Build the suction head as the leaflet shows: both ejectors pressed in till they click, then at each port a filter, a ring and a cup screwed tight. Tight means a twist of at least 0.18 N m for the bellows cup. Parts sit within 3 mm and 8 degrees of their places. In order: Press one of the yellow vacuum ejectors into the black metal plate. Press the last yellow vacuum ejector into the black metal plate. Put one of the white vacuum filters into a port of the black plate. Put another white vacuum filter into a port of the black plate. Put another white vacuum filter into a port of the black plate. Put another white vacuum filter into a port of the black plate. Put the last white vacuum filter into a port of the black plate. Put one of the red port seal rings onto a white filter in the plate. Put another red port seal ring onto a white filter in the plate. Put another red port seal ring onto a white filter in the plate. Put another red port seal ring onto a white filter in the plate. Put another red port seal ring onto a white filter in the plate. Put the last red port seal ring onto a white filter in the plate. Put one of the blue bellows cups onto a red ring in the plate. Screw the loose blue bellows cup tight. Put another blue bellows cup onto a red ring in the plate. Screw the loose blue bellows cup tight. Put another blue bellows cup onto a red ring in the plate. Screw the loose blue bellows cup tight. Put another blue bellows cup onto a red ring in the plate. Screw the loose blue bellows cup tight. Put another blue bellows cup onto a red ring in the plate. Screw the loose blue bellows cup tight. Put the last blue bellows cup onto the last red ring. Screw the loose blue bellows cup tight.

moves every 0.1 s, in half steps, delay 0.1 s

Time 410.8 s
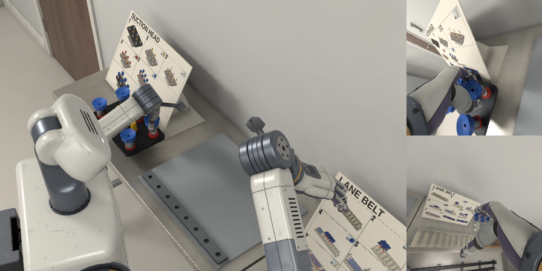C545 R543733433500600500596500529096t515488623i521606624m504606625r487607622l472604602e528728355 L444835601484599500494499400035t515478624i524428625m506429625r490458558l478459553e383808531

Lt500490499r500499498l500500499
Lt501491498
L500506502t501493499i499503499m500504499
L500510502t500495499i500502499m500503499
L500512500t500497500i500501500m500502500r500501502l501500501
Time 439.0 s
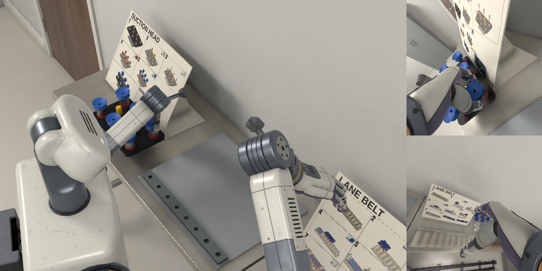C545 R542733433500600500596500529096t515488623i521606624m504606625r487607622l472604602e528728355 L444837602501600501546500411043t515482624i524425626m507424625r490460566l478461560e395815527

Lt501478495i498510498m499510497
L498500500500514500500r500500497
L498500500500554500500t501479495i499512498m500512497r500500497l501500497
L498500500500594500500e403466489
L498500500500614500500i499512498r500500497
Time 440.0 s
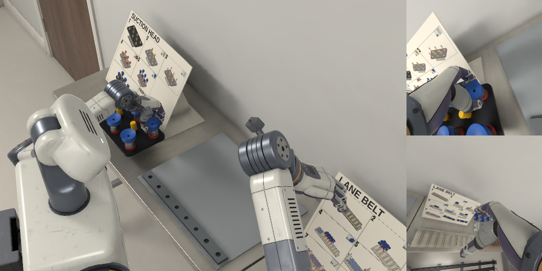C545 R543733433500600500596500529096t515488623i521606624m504606625r487607622l472604602e528728355 L444838602500600499423499436039t515480624i524426625m506426625r490459558l479460553e365794531

L500500500500588498500
L500500500500570498500t501483496i499509498m501509497
L500500500500540500500t500493499i500503499m500503499
L500500500500510500500t500501500i500499500m500499500r500500501l500500501
L500500498500464500500t500503500i500497500m499497500e493520476
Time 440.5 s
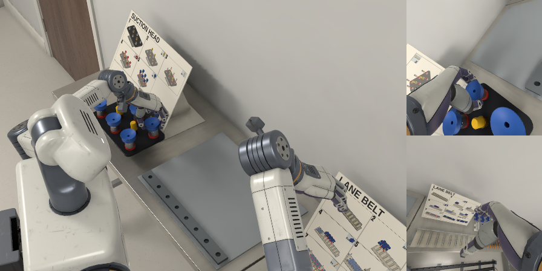C545 R543733433500600500596500529096t515488623i521606624m504606625r487607622l472604602e528728355 L444838602500600499402500481040t515481624i524426625m506425625r490459557l479460551e367789538

L500500498500422500500t500504500i500495500m500495500e493548448
L500500498500398500500
L500498500502392500500i500498500e520560451
L502500502502392500500m501500500r500500502l500500502
L502500502500388500500
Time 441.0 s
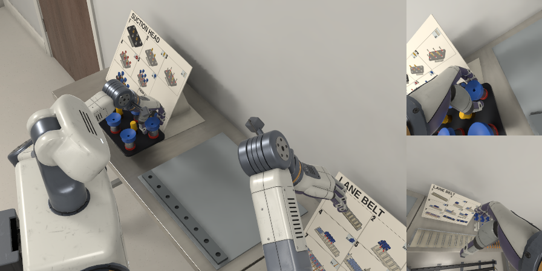C545 R543733432500600500596500529096t515488623i521606624m504606625r487607622l472604602e528728355 L443838601501600499439500420049t515485624i524421625m506420625r490459558l478460552e367799528

L502500502500384502500r500501506l501501505
L502500500500382502500
L502498500502384502500r500501505l501501504
L500500500500386502500t500499500i499501500m500501500l500500503
L500498500500412502500t500495500i499505500m500505500l500500502
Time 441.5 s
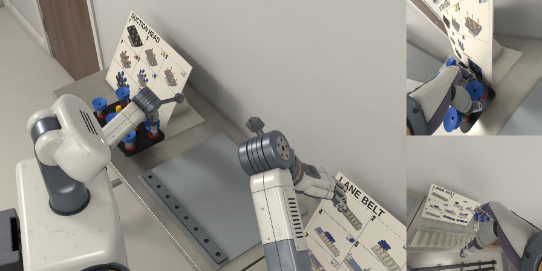C545 R543733433500600500596500529096t515488623i521606624m504606625r487607622l472604602e528728355 L444837601502600501535500406049t515485624i524421625m506421625r491460565l479461558e389814525

hold
L500500500498518504500t500495500i500505500m500505500
L498502500498572502500t501500500i501500500m500501500e422482494
L498502500500606500500t501492499i500504500m500504499r500500499l500500499
L498500498500616500500t501483497i499507499m500507498r500500497l500500497
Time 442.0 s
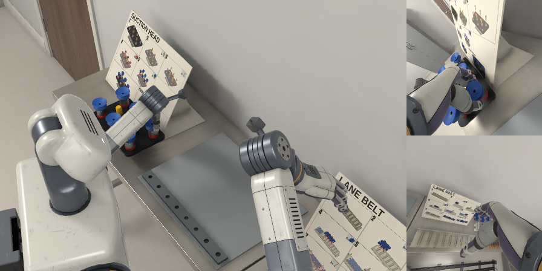C545 R543733433500600500596500529096t515488623i521606624m504606625r487607622l472604602e528728355 L444838602500600500533500405043t515482625i524424625m506425625r491460565l479461560e395815526

L500498500500606500500t501478495i499511498m500509497
L502498500500586498500t500480495m500509497r500500497l501500497
L502498500500570498500t500479495i499513498m500511497r500500497l501499498
L502498500500564498500l501499498e453456514
L502498500500564498500r499500497l500500498
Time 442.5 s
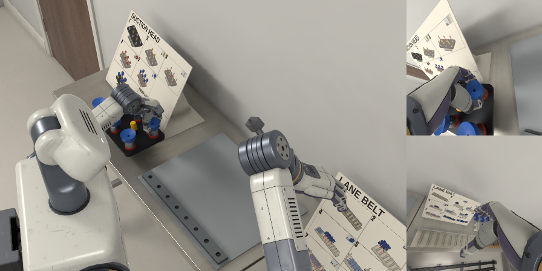C545 R543733433500600500596500529096t515488623i521606624m504606625r487607622l472604602e528728355 L444838602500600499455499411039t517479624i524425625m506426625r491460561l479460556e373806525

L502498498500564498500t498479495r499500497l500500498
L502498498500566498500
L504498496500566498500t493479495m501509498r500499498l500499498
L502498498500482500500t490479495l500499498e506512492
hold
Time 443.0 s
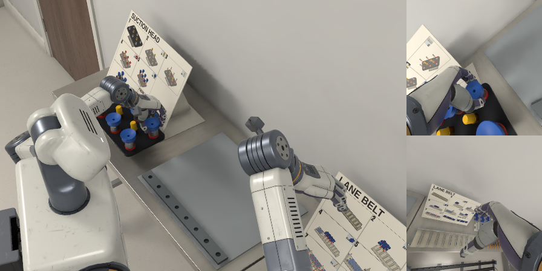C545 R543733433500600500596500529096t515488623i521606624m504606625r487607622l472604602e528728355 L444838601500600499421499438038t520480625i524427626m506426625r490459558l478459552e366796531

Lt491479494i498510498m501510497r500499499l500499499
Lt497479495i498509498m500512497l500499499
hold
L492500506t499487497i499505499m500507498
L490500509502498502500t499498500i500501500m500501500l500501500
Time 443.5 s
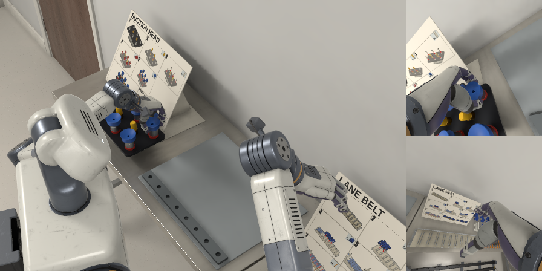C545 R543733432500600500596500529096t515488623i521606624m504606625r487607622l472604602e528728355 L444838601501600499430500429039t515480625i524427625m506425625r490459557l478458551e367798529

L488500509502484502500t499502500i500498500m500498500
L490500509500454502500t498503500i500496500m500496500
L492502504498426502500t498505500i499495500m500494500r500501502l501500501
L498502502500414500500t500505500i499496500m500497500r500502503l501501503
L502500500502410500500t500503500i499498500r500501506
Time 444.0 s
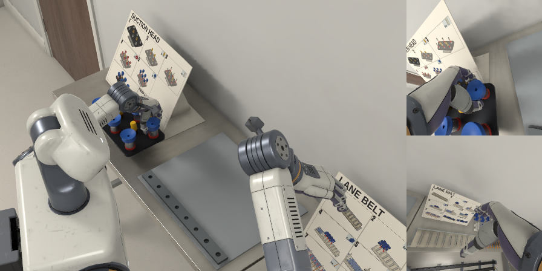C545 R542733433500600500596500529096t515488623i521606624m504606625r487607622l472604602e528728355 L442838603500600499467500406050t514485625i524421626m507420626r490460558l478459552e373805526

L502500498500408502500t501500500m500501500l500501506
L502498500500424502500t501494500i500505500m500505500r500499506l500501506
L500500500500456502500m500505500
Lt500499500i500505500m500505500r500500503
Li500505500m500505500
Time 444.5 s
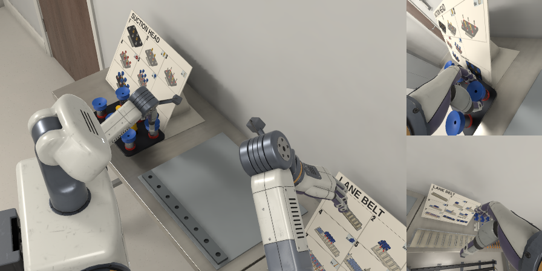C545 R543733433500600500596500529096t515488623i521606624m504606625r487607622l472604602e528728355 L443838602500600500517500402045t514484625i524425626m507425626r490460566l478461559e386812525

L500500502t501494499i500503499m500502499
Lt501486498i499505499m499504499r500500497l501500498
Lt502477495i499508498m499507497
L500500500500502500500t503477495i499509498l501499497
L500500502500522500500t503476495i499512498m500508498r500500497l501500497
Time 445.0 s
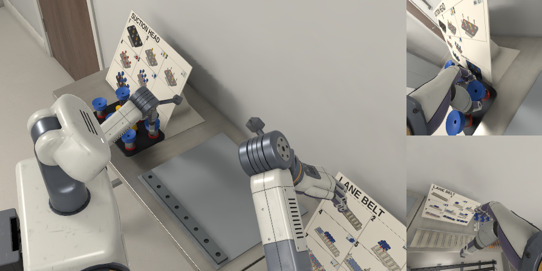C545 R543733432500600500596500529096t515488623i521606624m504606625r487607622l472604602e528728355 L443838602499600500517500401039t514482624i524427625m506429624r490460564l479461558e386812526

L500500504500546500500
L500500502500560500500r500500497l500500498e442470501
L500500502500564498500t498477495r500500497l500500498
L504500502500552498500t495478495i499513497m501505498l500500498
L502500500500496500500t493478495r500499497l500499498
